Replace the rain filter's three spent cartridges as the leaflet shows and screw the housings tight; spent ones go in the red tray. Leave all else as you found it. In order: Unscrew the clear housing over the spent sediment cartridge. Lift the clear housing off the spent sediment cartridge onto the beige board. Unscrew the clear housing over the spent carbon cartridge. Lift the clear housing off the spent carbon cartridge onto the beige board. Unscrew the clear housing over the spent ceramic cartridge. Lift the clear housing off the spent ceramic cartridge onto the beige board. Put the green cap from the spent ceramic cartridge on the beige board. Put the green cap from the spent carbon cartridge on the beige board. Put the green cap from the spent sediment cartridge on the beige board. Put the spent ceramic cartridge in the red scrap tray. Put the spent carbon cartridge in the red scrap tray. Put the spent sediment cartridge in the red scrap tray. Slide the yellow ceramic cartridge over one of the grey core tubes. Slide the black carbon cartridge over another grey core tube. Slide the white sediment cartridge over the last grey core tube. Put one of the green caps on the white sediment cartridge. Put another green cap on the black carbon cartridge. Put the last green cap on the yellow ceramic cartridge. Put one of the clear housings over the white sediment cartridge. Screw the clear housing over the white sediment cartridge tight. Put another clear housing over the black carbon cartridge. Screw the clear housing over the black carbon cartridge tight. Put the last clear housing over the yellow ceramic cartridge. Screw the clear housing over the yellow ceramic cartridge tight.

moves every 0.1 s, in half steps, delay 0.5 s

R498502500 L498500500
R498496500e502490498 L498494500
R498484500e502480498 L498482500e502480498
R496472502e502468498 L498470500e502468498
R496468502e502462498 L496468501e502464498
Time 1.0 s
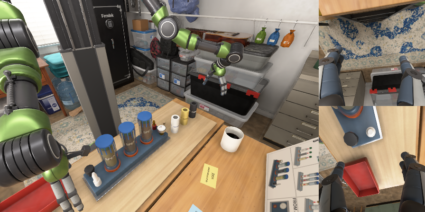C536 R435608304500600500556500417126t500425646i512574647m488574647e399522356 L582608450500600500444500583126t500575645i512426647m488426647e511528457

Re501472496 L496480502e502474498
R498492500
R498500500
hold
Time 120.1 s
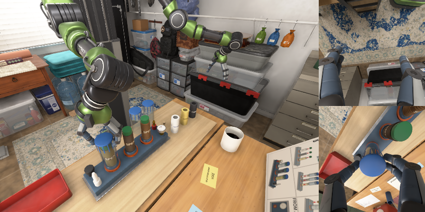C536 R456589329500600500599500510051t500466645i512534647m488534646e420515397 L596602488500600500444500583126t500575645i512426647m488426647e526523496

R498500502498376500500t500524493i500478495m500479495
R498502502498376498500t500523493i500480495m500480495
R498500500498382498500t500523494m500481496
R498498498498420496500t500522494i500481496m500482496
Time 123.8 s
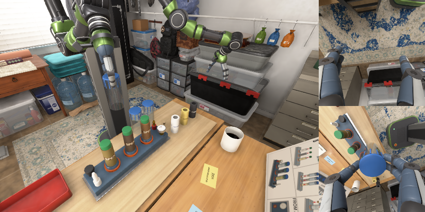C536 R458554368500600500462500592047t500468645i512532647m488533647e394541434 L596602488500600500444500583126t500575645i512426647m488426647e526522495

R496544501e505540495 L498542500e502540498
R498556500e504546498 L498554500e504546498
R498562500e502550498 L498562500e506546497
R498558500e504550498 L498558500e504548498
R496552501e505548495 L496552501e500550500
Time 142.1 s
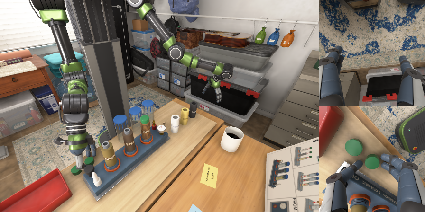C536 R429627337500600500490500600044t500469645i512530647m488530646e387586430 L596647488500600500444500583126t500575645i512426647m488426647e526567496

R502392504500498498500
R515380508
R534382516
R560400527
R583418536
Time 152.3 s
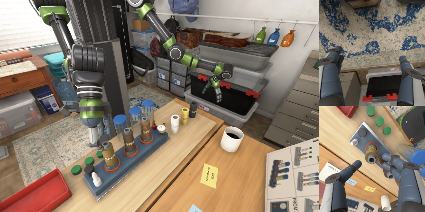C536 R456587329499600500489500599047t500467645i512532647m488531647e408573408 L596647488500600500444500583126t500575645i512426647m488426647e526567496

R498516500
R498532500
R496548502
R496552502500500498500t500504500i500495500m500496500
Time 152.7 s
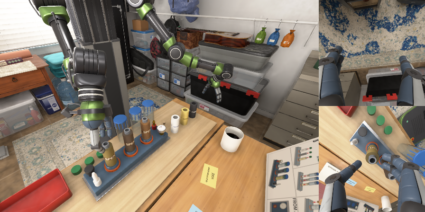C536 R456588329500600500489500599047t500467645i512532647m488531647e408573408 L596647488500600500444500583126t500575645i512426647m488426647e526567496

R496546502t500505500i500494500m500495500
R498532500m500495500
R498518500t500505500i500494500m500495500
Rt500505500i500494500m500495500
Rt500505500i500494500m500495500
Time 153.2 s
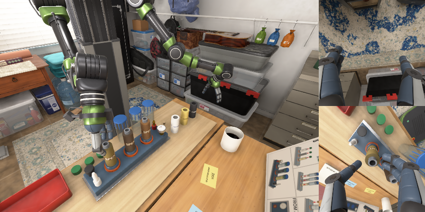C536 R456592328500600500489500599047t500467645i512532647m488531647e407574409 L596647488500600500444500583126t500575645i512426647m488426647e526567496

Rt500499500i500498500m500495500
R496502501t500501500i500498499m500499500
R496498501t500505499i500495499m500497499
R496480501t500510497i500493498m500496498
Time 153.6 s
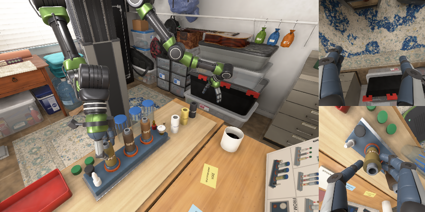C536 R456599329500600500489500599036t500472645i512526647m488526647e405575411 L596647488500600500444500583126t500575645i512426647m488426647e526567496

R498456500t500510497m500495498
R498422500i500492498m500494498
R498396500
R496380501t500510497i500491497m500492498
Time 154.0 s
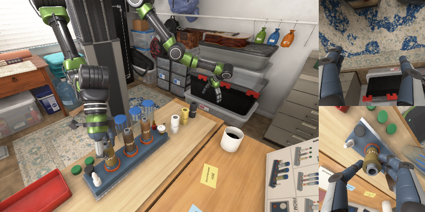C536 R456599329500600500489500599032t500473646i512523647m488523647e405576411 L596647488500600500444500583126t500575645i512426647m488426647e526567496

R494384499
R481406490500502500500
R461434477500506500500
R432476460502508500500
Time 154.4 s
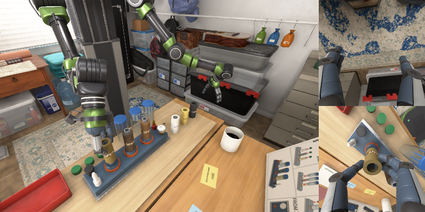C536 R456592329500600500489500599030t500476645i512522647m488523646e407574409 L596647488500600500444500583126t500575645i512426647m488426647e526567496

R413510447502510500500
R402538440500512500500
R399548438500512500500
R399554438500512500500
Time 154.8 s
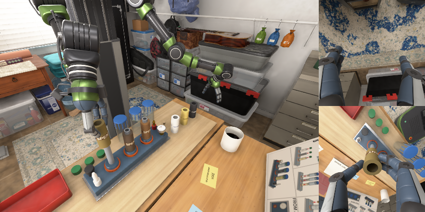C536 R455571328501600499490501599029t500476645i512522647m488522646e411568402 L596647488500600500444500583126t500575645i512426647m488426647e526567496

R399554438500510500500
R399554438498510500500
R399554438498512500500
R399554438498512500500
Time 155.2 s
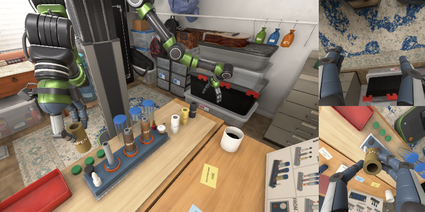C536 R439572318501600500497500600029t500476645i512522647m488522646e404568397 L596647488500600500444500583126t500575645i512426647m488426647e526567496

R400554440500512500500
R402554440500510500500
R404552440498510500500
R414546446498510500500
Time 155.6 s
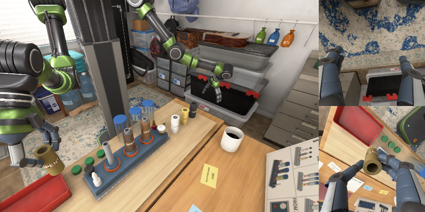C536 R421581306501600500503500600029t500476645i512522647m488522646e395569395 L596647488500600500444500583126t500575645i512426647m488426647e526567496

R428538457498510500500
R448528470
R463518481498504500500
R478510489
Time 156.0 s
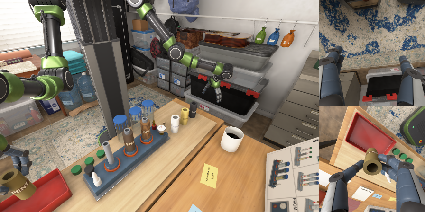C536 R403591295501600501511499599029t500476645i512522647m488522646e388567391 L596647488500600500444500583126t500575645i512426647m488426647e526567496

R487506494
hold
R496502501
hold
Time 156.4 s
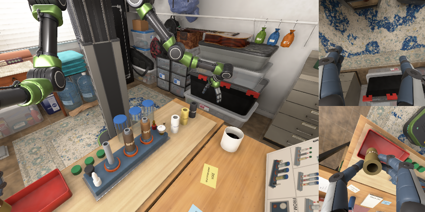C536 R392597287501600500516499599029t500476645i512522647m488522646e384565388 L596647488500600500444500583126t500575645i512426647m488426647e526567496

hold
hold
hold
R501500504
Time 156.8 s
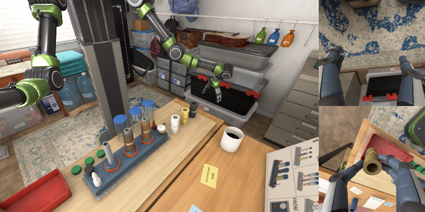C536 R389599286501600500516500599029t500476645i512522647m488522646e383564387 L596647488500600500444500583126t500575645i512426647m488426647e526567496

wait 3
R505510509
R508522515
R508540515
R505550509
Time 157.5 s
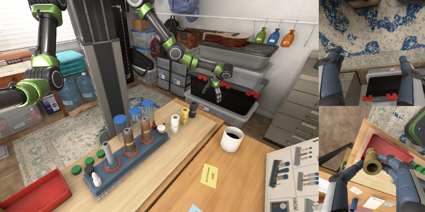C536 R389599286501600500516500599029t500476645i512522647m488522646e383565387 L596647488500600500444500583126t500575645i512426647m488426647e526567496

R502552504
R500548502
R498536500500502500500
R498526500t500507498i500493498m500494498
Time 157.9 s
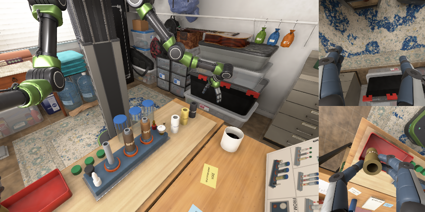C536 R390601287501600500516500599029t500476645i512522647m488522646e383566388 L596647488500600500444500583126t500575645i512426647m488426647e526567496

R498514502t500502500i500498500m500498500
Rt500499500i500501500m500501500
Rt500498500i500502500m500502500
Rt500497500i500504500m500504500
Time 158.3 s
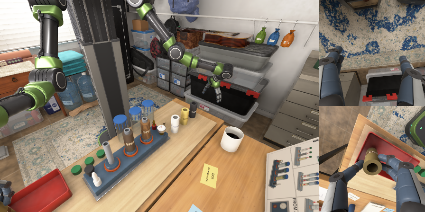C536 R391610288501600500516500599029t500476645i512522647m488522646e383568391 L596647488500600500444500583126t500575645i512426647m488426647e526567496

Rt500496500i500505500m500505500
Rt500494500i500508500m500507500
Ri500506500
hold
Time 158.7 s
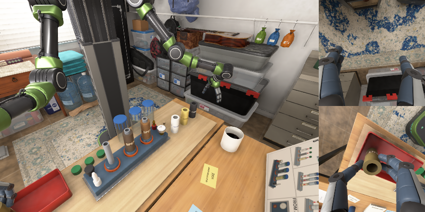C536 R391612288500600500517500598032t500474645i512523647m488523647e383568391 L596647488500600500444500583126t500575645i512426647m488426647e526567496

hold
hold
hold
R498482500
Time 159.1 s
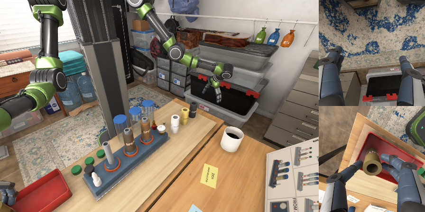C536 R391612288500600500517500598043t500469645i512529647m488529647e383568391 L596647488500600500444500583126t500575645i512426647m488426647e526567496

R500460502
R504442503
R513440510
R538444527
R565452548
R585464564
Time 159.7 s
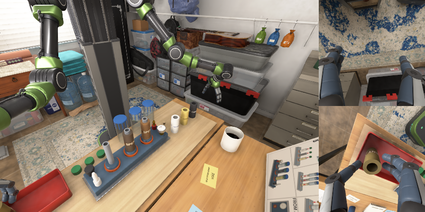C536 R391610288500600500517500598047t500467645i512532647m488531647e383568391 L596647488500600500444500583126t500575645i512426647m488426647e526567496

R594470571
R598476572
R598478570502498500500
R598478570
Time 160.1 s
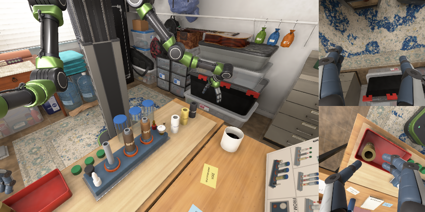C536 R397599292501600500517500598047t500467645i512532647m488531647e386568392 L596647488500600500444500583126t500575645i512426647m488426647e526567496

R596478570
R598478572
R598478572
R598478572
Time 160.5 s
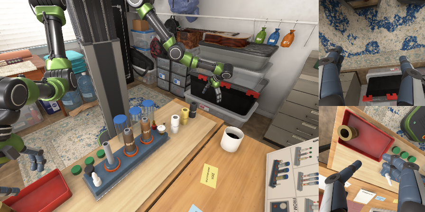C536 R413594303500600499517500598047t500467645i512532647m488531647e391571397 L596647488500600500444500583126t500575645i512426647m488426647e526567496

R598478570
R598478570
R598478570
R596482570
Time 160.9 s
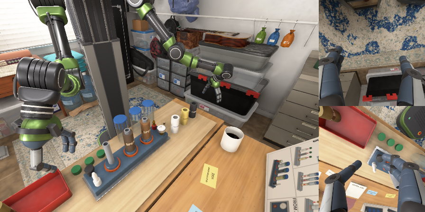C536 R433589318500600500516500599047t500467645i512532647m488531647e400573404 L596647488500600500444500583126t500575645i512426647m488426647e526567496

R594486569
R580500560
R564514546
R540524531
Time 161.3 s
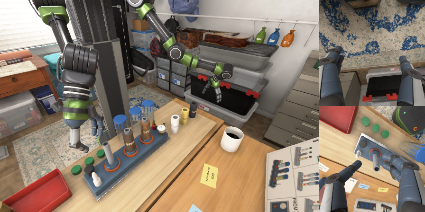C536 R449585329500600500517500599047t500467645i512532647m488531647e406573407 L596647488500600500444500583126t500575645i512426647m488426647e526567496

R522524517
R507520507
R500514502
R498508502
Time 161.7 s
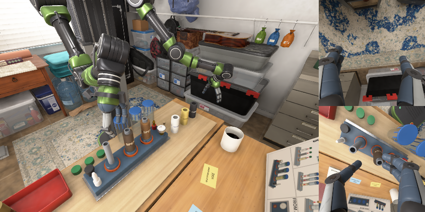C536 R466583341500600500517500599047t500467645i512532647m488531647e415572411 L596647488500600500444500583126t500575645i512426647m488426647e526567496

hold
hold
hold
hold
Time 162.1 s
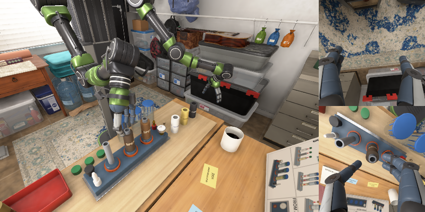C536 R471587344500600500517500599047t500467645i512532647m488531647e416572413 L596647488500600500444500583126t500575645i512426647m488426647e526567496

hold
R496502499
hold
R496502499
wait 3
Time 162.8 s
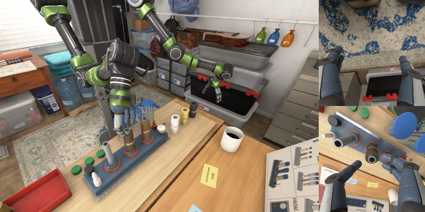C536 R471588344500600500516500599047t500467645i512532647m488531647e416572414 L596647488500600500444500583126t500575645i512426647m488426647e526567496

R496516501
R496532502
R496548502
R496552501t500504500i500495499m500496500
R496546501m500495500
R496534501t500505500i500495500m500495500
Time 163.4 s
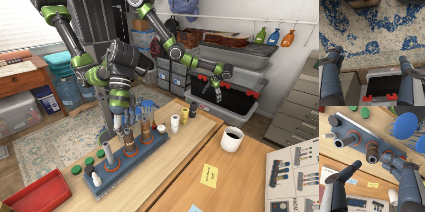C536 R471588344500600500516500599047t500467645i512532647m488531647e416572413 L596647488500600500444500583126t500575645i512426647m488426647e526567496

R498518500498500500500t500505500i500495500m500495500
Rt500505500i500496500m500495500
Rt500504500i500495500m500495500
Rt500501500i500495500m500495500
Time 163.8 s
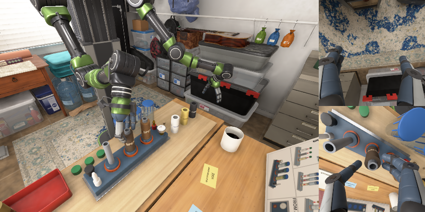C536 R470596344500600500516500599044t500469645i512530647m488530647e414574415 L596647488500600500444500583126t500575645i512426647m488426647e526567496

Rt500502500i500499500m500499500
R496498501t500506498i500497499m500497499
R496480501t500510497i500495498m500495498
R498454500t500510497i500494498m500493498
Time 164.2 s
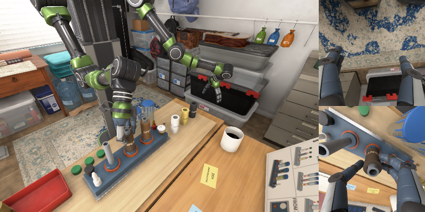C536 R470599344500600500516500599033t500474645i512525646m488525647e413575416 L596647488500600500444500583126t500575645i512426647m488426647e526567496

R498418500t500510498i500493498m500492498
R498392500
R496378502
R494374499
R481386490502498500500
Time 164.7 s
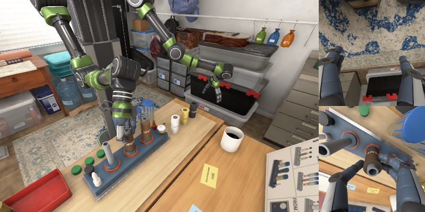C536 R470598344500600500516500599031t500476645i512523647m488524647e413575416 L596647488500600500444500583126t500575645i512426647m488426647e526567496

R461408477
R432448458
R410486443500498500500
R397518437
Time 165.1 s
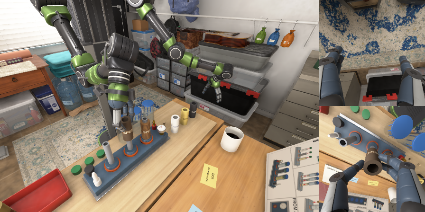C536 R470578344500600499516501599030t500476645i512523646m488524647e420568410 L596647488500600500444500583126t500575645i512426647m488426647e526567496

R393536435
R395544435
R395546435498498500500
R397544435
